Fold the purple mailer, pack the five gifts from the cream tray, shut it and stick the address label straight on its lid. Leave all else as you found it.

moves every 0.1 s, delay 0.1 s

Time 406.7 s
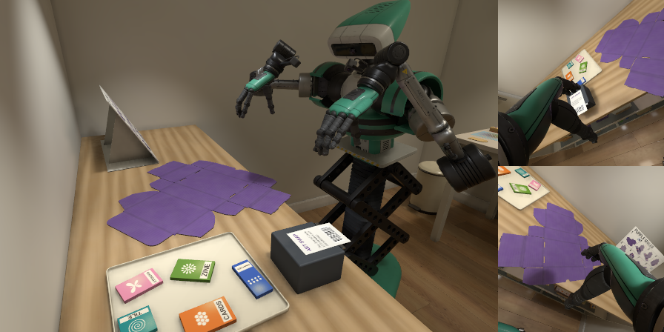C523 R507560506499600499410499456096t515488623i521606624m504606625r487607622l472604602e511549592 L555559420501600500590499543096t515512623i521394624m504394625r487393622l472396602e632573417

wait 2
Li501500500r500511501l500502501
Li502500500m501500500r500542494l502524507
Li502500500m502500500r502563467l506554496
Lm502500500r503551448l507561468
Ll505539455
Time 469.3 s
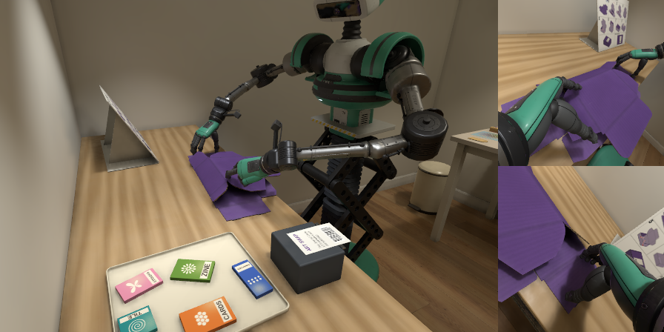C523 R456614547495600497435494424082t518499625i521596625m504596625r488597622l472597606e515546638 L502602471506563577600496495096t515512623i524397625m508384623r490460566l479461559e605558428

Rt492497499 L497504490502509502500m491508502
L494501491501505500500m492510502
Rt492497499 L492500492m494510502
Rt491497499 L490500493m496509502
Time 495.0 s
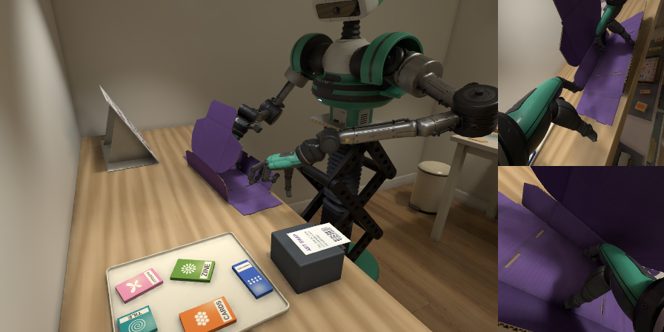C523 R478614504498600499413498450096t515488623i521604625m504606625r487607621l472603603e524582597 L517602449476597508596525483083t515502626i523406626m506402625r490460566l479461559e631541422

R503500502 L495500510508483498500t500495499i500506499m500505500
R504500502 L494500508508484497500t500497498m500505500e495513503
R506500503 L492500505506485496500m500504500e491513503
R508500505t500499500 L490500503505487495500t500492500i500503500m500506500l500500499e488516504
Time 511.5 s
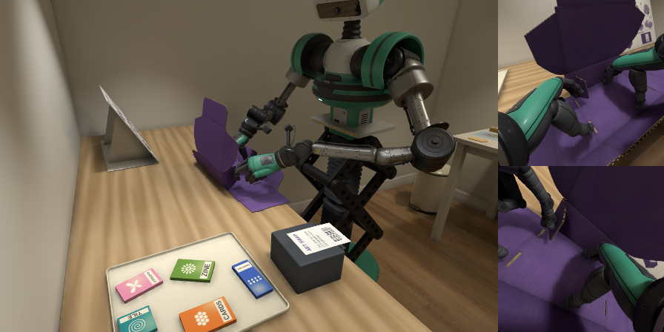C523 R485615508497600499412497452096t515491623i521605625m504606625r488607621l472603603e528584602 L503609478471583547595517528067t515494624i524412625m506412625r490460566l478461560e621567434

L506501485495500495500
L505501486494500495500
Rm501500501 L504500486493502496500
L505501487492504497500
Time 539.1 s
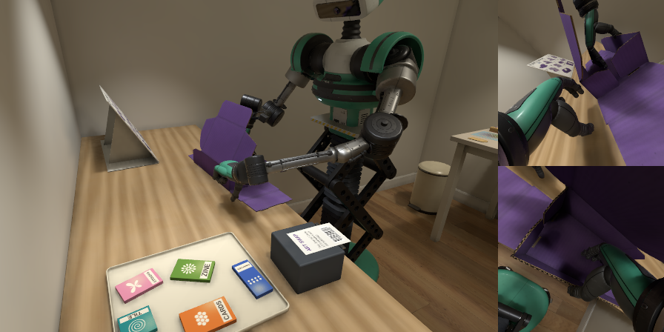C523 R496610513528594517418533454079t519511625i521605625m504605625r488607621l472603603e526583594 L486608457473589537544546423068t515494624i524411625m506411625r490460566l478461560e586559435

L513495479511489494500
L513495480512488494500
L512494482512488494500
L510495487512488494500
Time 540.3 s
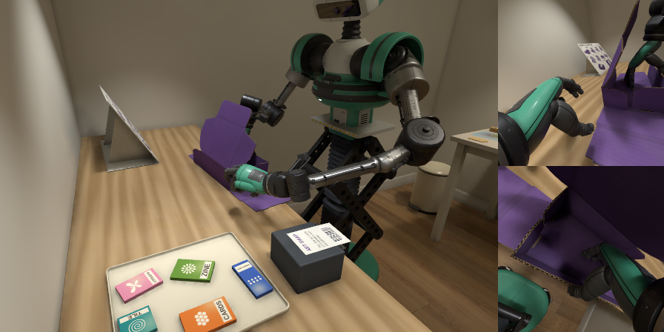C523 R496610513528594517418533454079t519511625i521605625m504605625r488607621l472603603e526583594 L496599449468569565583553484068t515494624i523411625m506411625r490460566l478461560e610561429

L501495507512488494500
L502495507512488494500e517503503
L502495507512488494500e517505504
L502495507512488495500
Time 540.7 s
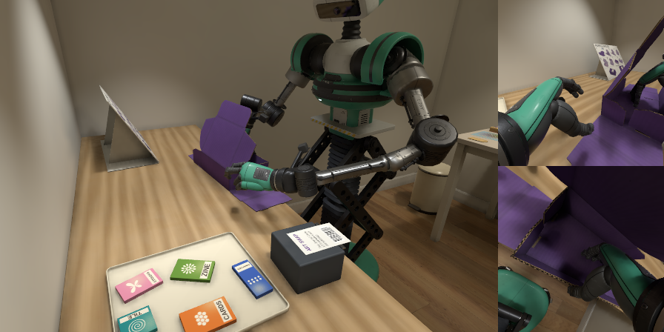C523 R496610513528594517418533454079t519511625i521605625m504605625r488607621l472603603e526583594 L497596452462561570589545509068t515494624i523411625m506411625r490460566l478461560e617562430

L502494507512488495500
L502494506512488494500e514498500
L502495506511490494500
L501497504507494497500
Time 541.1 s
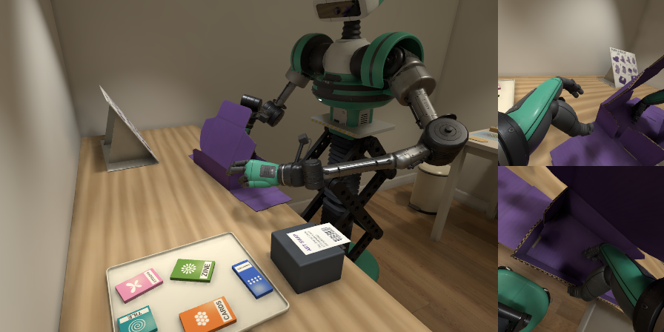C523 R496610513528594517418533454079t519511625i521605625m504605625r488607621l472603603e526583594 L498594455455551573589533532068t515494624i523411625m506411625r490460566l478461560e623561430

hold
hold
L499500500500500500500
L499500500
L498501501t500496500i500504500m500503500
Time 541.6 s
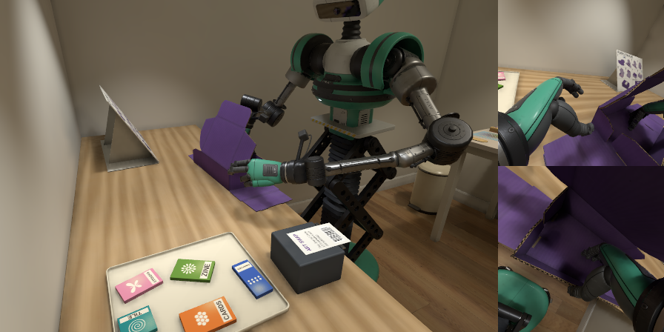C523 R496610513528594517418533454079t519512625i521605625m504605625r488607621l472603603e526583594 L498593456453549573588531536068t515494624i523411625m506411625r490460566l478461560e624561430

L494501507t500494500i500507500m500505500
L489500514499500501500t500494500m500505500
L487500518t500495500i500506500m500505500
L488500519t500496500i500505500m500505500
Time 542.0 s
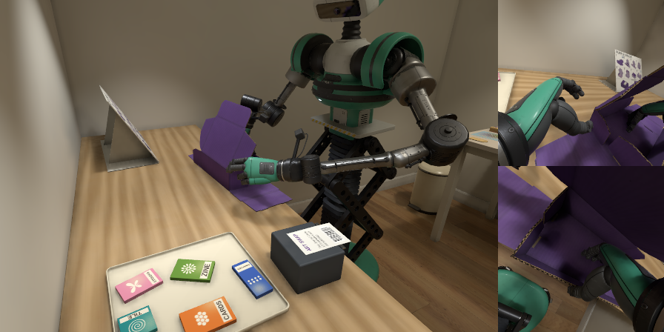C523 R496610513528594517418533454079t519512625i521605625m504605625r488607621l472603603e526583594 L494593462452549573588532536054t515487624i523420625m506418625r490460566l478461560e621562430

L488500519499500501500t500496500i500505500m500505500
L488500518t500496500i500504500m500505500
L488500518t500496500i500504500m500505500
L488500517500500501500t500496500i500504500m500505500
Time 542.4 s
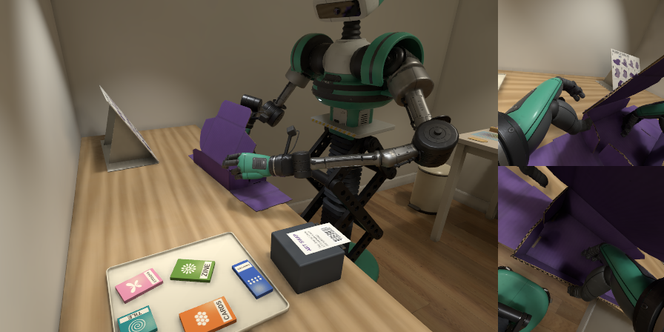C523 R496610513528594517418533454079t519512625i521605625m504605625r488607621l472603603e526583594 L490593469452550572588533535045t515483624i523424625m506423625r490460566l478461560e615563430

L492500510t500496500i500504500m500505500
L497501503t500501500i500504500m500505500
Li500504500m500505500
Li500504500m500505500
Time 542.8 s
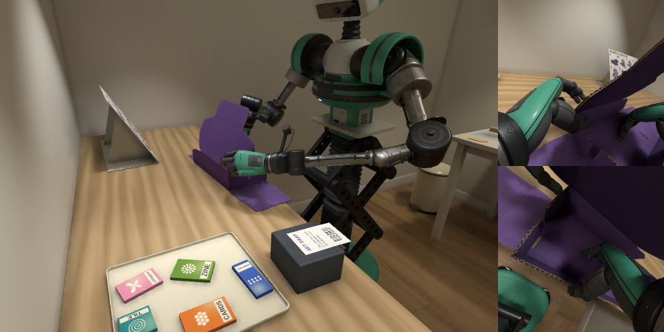C523 R496610513528594517418533454079t519512625i521605625m504605625r488607621l472603603e526583594 L488593472452549572587534535038t515482624i523429625m506430625r490460566l478461560e613563431

Li500503500m500505500
Li500503500m500505500
Li500503500m500505500
Li500503500m500505500
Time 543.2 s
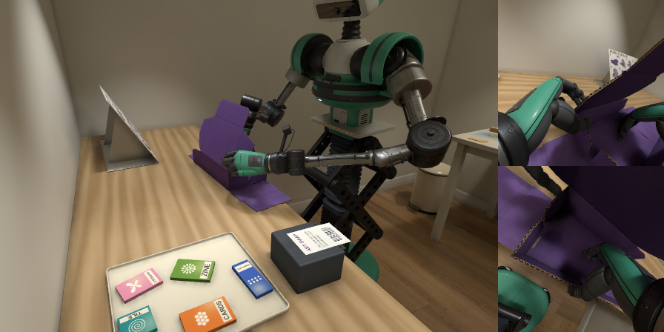C523 R496610513528594517418533454079t519512625i521605625m504605625r488607621l472603603e526583594 L488593472452549572587534535034t515483624i523433625m506436625r490460566l478461560e613563431

Li500503500m500505500
Li500503500m500505500
Li500504500m500505500
Lm500505500
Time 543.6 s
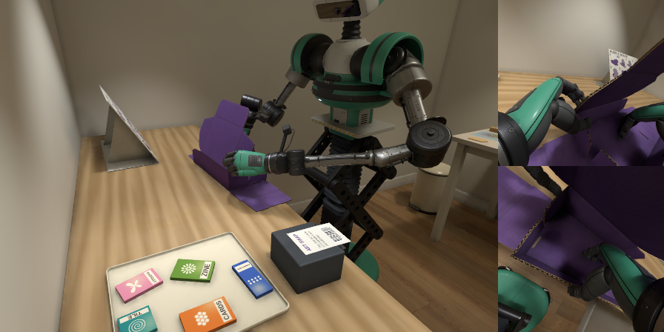C523 R496610513528594517418533454079t519512625i521605625m504605625r488607621l472603603e526583594 L488593472452549572587534535028t515483624i523438625m506443625r490460566l478461560e613563431

Li500504500m500505500
Li500504500m500505500
Lm500500499
Li500504500m500499499
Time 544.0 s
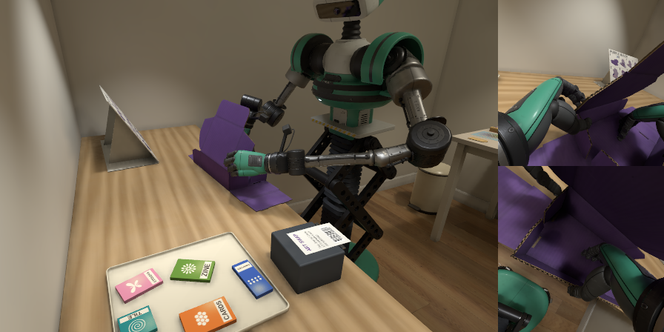C523 R496610513528594517418533454079t519512625i521605625m504605625r488607621l472603603e526583594 L488593472452549572587534536024t515483624i523442625m506446626r490460566l478461560e613563431

Li500504500
Li500504500
Lt500496500i500501500
Lt500488499i499503499m500503499r500499499l501500499
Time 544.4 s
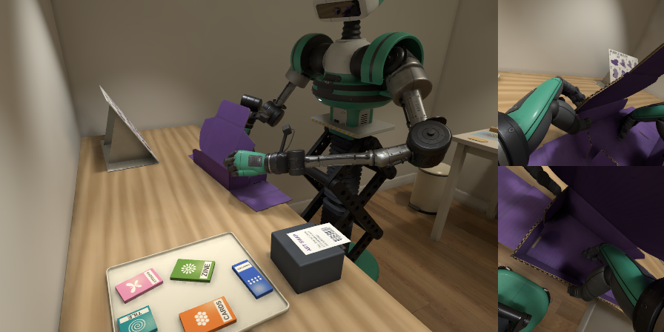C523 R496610513528594517418533454079t519512625i521605625m504605625r488607621l472603603e526583594 L488593472452549572587534536022t515482624i523445625m506445625r490460566l478461560e613563431

Lr500499498l501500497
Li500504499m500504499r500500497
Lt501496500i500506498m499504499r500500497
Lm499505499l500500498
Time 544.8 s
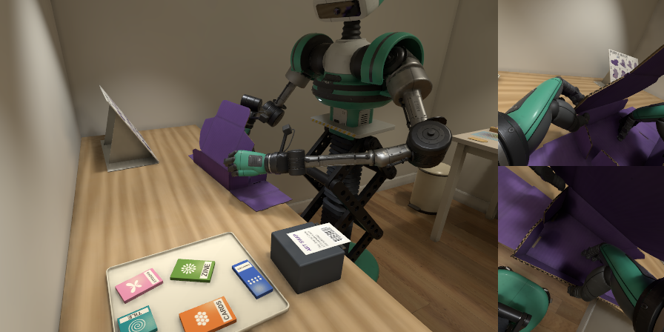C523 R496610513528594517418533454079t519511625i521605625m504605625r488607621l472603603e526583594 L488593472451549572587534536009t515472623i524448625m506448624r490460563l479461557e613563431

Lt500497500i499505499
Lm500504499
hold
Ll500500501
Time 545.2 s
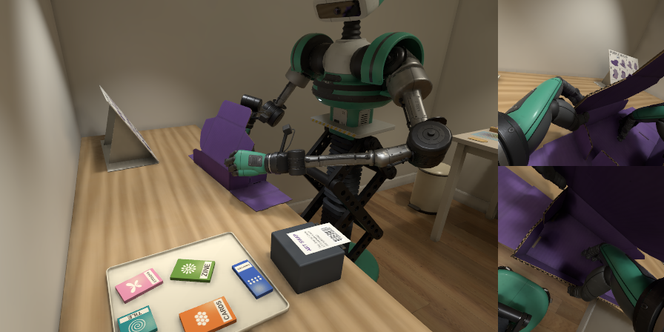C523 R496610513528594517418533454079t519512625i521605625m504605625r488607621l472603603e526583594 L488592472451549572587534536006t515470623i523449625m506450625r490460562l479461556e613563431

Lr500500501
L499502501500500499500
L499502500500500498500
L499502500501500497500
L499501500501500497500
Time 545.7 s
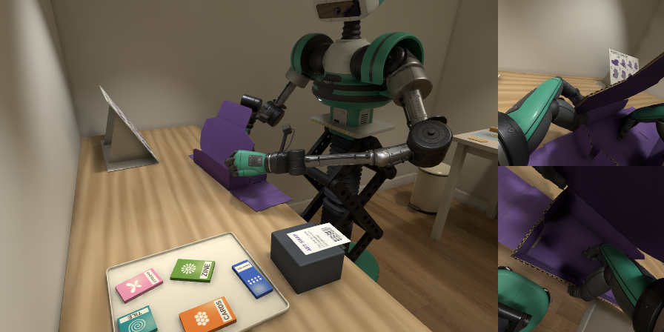C523 R496610513528594517418533454079t519512625i521605625m504605625r488607621l472603603e526583594 L488592472452549573588532536006t515470623i523449625m506449625r490460563l479461557e613562430

L498501500502500496500
L498501500502500495500
L498501500503500494500
L497501500504500493500
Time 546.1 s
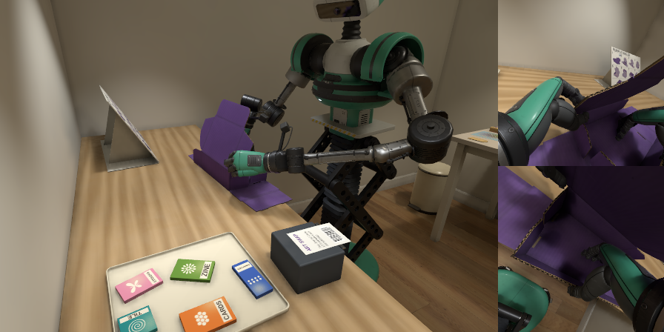C523 R496610513528594517418533454079t519511625i521605625m504605625r488607621l472603603e526583594 L488592471455549575589525537006t515470623i523450625m506449625r490460563l479461557e611557427

L497501499505500491500m500504498
L497501499506500490500
L496501498507500489500
L496500498507500488500
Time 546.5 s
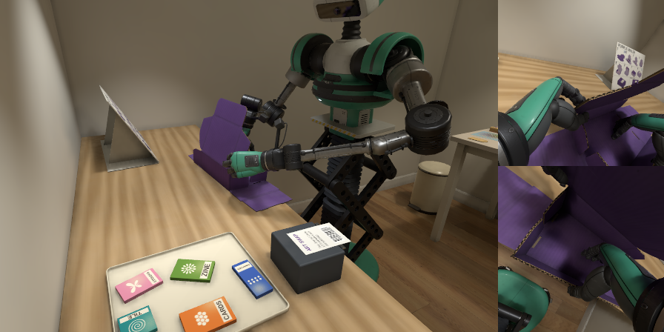C523 R496610513528594517417533454078t519512625i521605625m504605625r488607621l472603603e526583594 L487592471462547580592507539005t515470623i523451624m507449625r490460563l479461557e606549423

L496500498506500488500t501500500m499505497
L495501498506500488500
L495501497507500488500t501497500i500502500m499508497
L496501497507500488500
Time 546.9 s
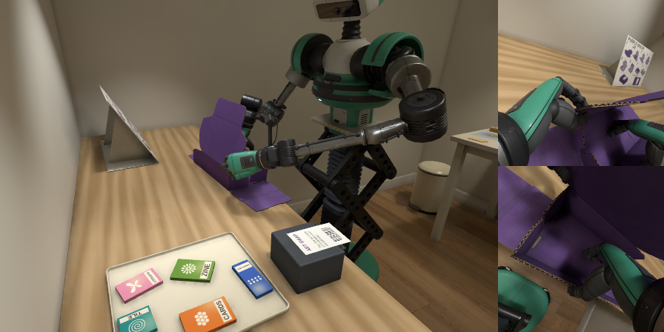C523 R496610513528594517418533454078t519512625i521605625m504605625r488607621l472603603e526583594 L486592470469545584592490539005t515471624i523452624m506450625r490460563l479461557e600542421

L496501497506500489500
L496501497506500489500t501495499i500502499m499508496e486486500
L495501497507500488500t501493498m499509495r500499499
L495501497507500488500
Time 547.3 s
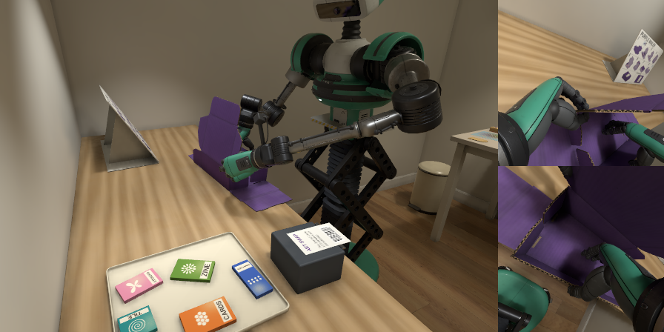C523 R496610513528594517418533454078t519511625i521605625m504605625r488607621l472603603e526583594 L484592469477540589588469537002t514470624i523455623m508450625r490459562l479461557e595536421

L496502498507501489500t502490498i499503500m498511495l500500499
L496501498507501489500t502489497m497512494r500500499
L497501498505500492500t503488497i499503499e493501502
Lt503487497i499503499m497514493
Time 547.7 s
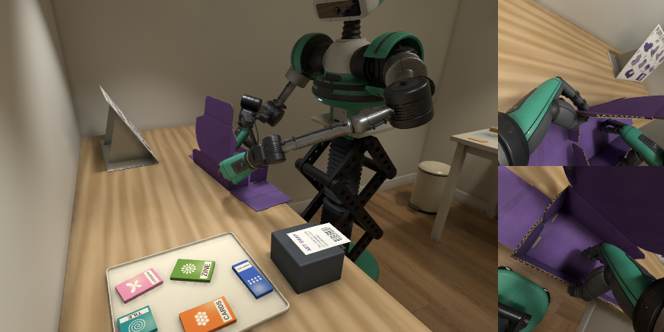C523 R496610513528594517418533454078t519511625i521605625m504605625r488607621l472603603e526583594 L483592469481534592584457533001t512470624i522457623m503449626r490459561l478461556e591536422

Lt506486496m502515491r500500499l501499499
Lt505484496i499503499
Lt504484495i499504498m498514491
Lt503483495i498505498m498515491l500500499
L498501500502500496500t503482494r500499499
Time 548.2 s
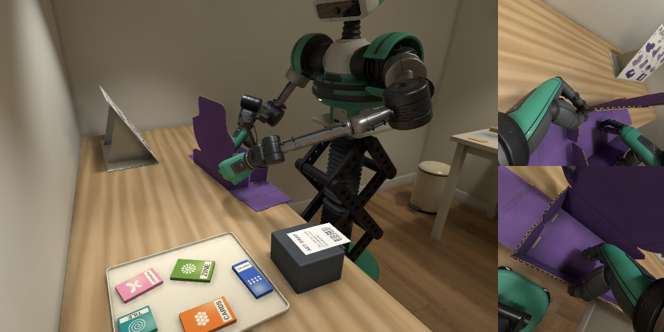C523 R496610513528594517418533454078t519511625i521605625m504605625r488607621l472603603e526583594 L484592469481534592583456533000t515469624i522458623m507451626r490459561l479460555e591536422

L497502499505500491500t504481493i498506497m497515490
L497503499506500488500t504479493m497516490
L497503499507501488500
L497503499507501488500t505477492m497517489r500500499l500499499e490505505
